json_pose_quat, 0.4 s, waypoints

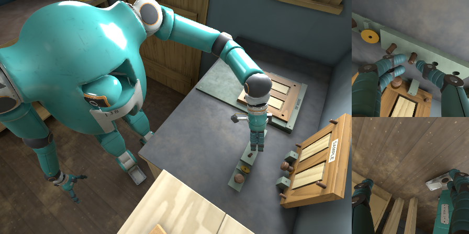R -34 -403 358, 23 4 -97, -78 61 -16, 126, tips 0 -75 146, 12 74 147, -12 74 147. L 573 264 893, 45 -13 -88, -36 88 -31, 18, tips 0 18 146, 12 -16 146, -12 -17 147. Base. Camera 540 -123 1461, -39 39 -83, 72 70 -1
{"right": {"position": [-0.034, -0.403, 0.358], "rotation": [0.115, -0.442, 0.889, -0.032], "gripper": 0.126, "thumb": [0.000, -0.075, 0.146], "index": [0.012, 0.074, 0.147], "middle": [-0.012, 0.074, 0.147]}, "left": {"position": [0.573, 0.264, 0.893], "rotation": [0.210, -0.214, 0.947, -0.118], "gripper": 0.018, "thumb": [0.000, 0.018, 0.146], "index": [0.012, -0.016, 0.146], "middle": [-0.012, -0.017, 0.147]}, "base": [0.000, 0.000, 0.000]}

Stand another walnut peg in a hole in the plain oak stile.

{"left": {"position": [0.573, 0.265, 0.888], "gripper": 0.015, "thumb": [0.000, 0.019, 0.145], "index": [0.012, -0.008, 0.146]}}
